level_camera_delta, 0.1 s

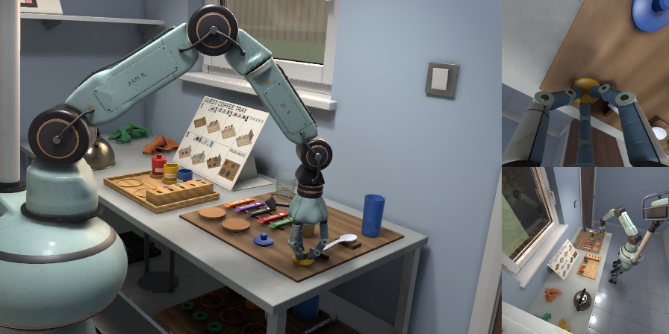R 156 524 1098, -1 100 0, 69 0 73, 14, tips 0 -14 146, 13 7 146, -14 7 146. Base. Camera 560, 1 28 96, 100 -5 0

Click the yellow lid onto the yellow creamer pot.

R500495500500500500486t500510496i487493493m513493493
